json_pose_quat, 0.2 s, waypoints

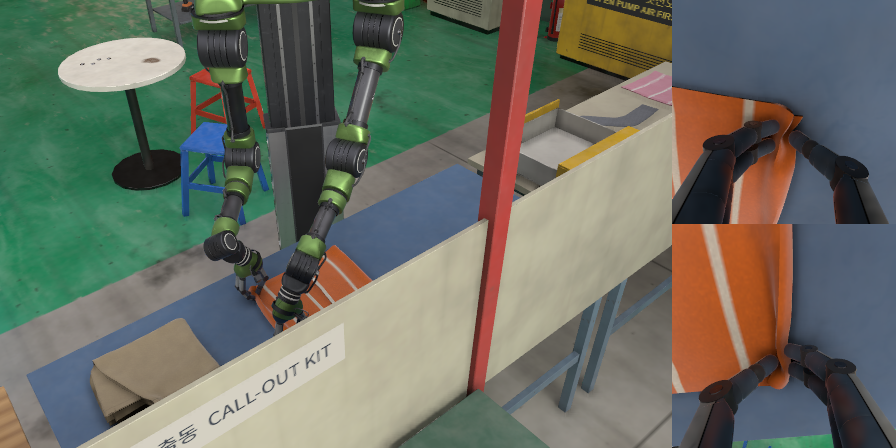R 338 -238 18, -1 2 -100, 41 -91 -2, 7, tips 0 -15 146, 12 8 148, -12 10 147. L 546 -141 18, -3 5 -100, 50 -86 -6, 11, tips 0 14 145, 12 -13 146, -12 -16 146. Base. Camera 1834 -191 1367, -79 12 -60, 18 98 -4
{"right": {"position": [0.338, -0.238, 0.018], "rotation": [0.009, -0.978, -0.209, 0.001], "gripper": 0.007, "thumb": [0.000, -0.015, 0.146], "index": [0.012, 0.008, 0.148], "middle": [-0.012, 0.010, 0.147]}, "left": {"position": [0.546, -0.141, 0.018], "rotation": [0.030, -0.965, -0.260, 0.005], "gripper": 0.011, "thumb": [0.000, 0.014, 0.145], "index": [0.012, -0.013, 0.146], "middle": [-0.012, -0.016, 0.146]}, "base": [0.000, 0.000, 0.000]}

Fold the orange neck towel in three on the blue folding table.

{"right": {"position": [0.338, -0.238, 0.014], "rotation": [0.008, -0.978, -0.209, 0.001], "gripper": 0.000, "thumb": [0.000, -0.016, 0.146], "index": [0.012, 0.001, 0.147], "middle": [-0.012, 0.003, 0.146]}, "left": {"position": [0.545, -0.140, 0.014], "gripper": 0.006, "thumb": [0.000, 0.010, 0.145], "index": [0.012, -0.008, 0.146], "middle": [-0.012, -0.017, 0.147]}}
